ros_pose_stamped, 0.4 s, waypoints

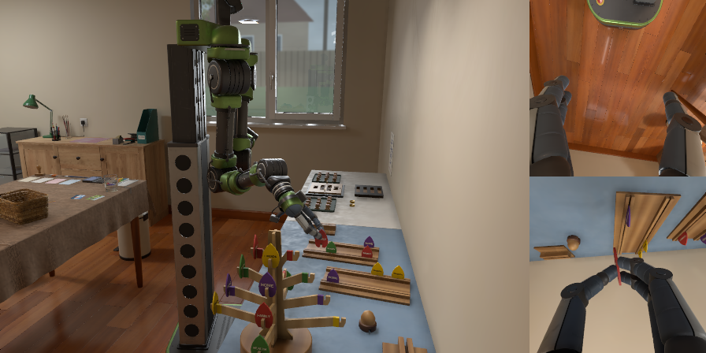R 372 -528 964, 66 -10 -74, 15 99 0, 0, tips 0 -6 144, 12 7 146, -12 7 146. L 16 422 887, 0 0 -100, -100 0 0, 126, tips 0 75 145, 12 -74 147, -12 -74 147. Base. Camera 273 -1616 1404, -5 97 -24, 100 5 0
right_pose: {position: {x: 0.3721, y: -0.5283, z: 0.9641}, orientation: {x: 0.069, y: 0.931, z: -0.025, w: 0.358}}
right_gripper: {position: 0.0000}
right_thumb: {thumb_x: 0.0000, thumb_y: -0.0064, thumb_z: 0.1436}
right_index: {index_x: 0.0115, index_y: 0.0066, index_z: 0.1460}
right_middle: {middle_x: -0.0115, middle_y: 0.0069, middle_z: 0.1459}
left_pose: {position: {x: 0.0164, y: 0.4222, z: 0.8867}, orientation: {x: 0.707, y: -0.707, z: 0.000, w: 0.001}}
left_gripper: {position: 0.1261}
left_thumb: {thumb_x: 0.0000, thumb_y: 0.0752, thumb_z: 0.1454}
left_index: {index_x: 0.0115, index_y: -0.0741, index_z: 0.1465}
left_middle: {middle_x: -0.0115, middle_y: -0.0741, middle_z: 0.1465}
base: {forward: 0.0000, left: 0.0000, turn_left: 0.000}

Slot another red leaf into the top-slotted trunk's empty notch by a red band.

right_pose: {position: {x: 0.2708, y: -0.6573, z: 0.9883}, orientation: {x: 0.049, y: 0.933, z: -0.033, w: 0.356}}
right_thumb: {thumb_x: 0.0000, thumb_y: 0.0216, thumb_z: 0.1256}
right_index: {index_x: 0.0115, index_y: -0.0194, index_z: 0.1301}
right_middle: {middle_x: -0.0115, middle_y: -0.0174, middle_z: 0.1317}
left_pose: {position: {x: 0.0164, y: 0.4218, z: 0.8869}, orientation: {x: 0.707, y: -0.707, z: -0.001, w: 0.000}}
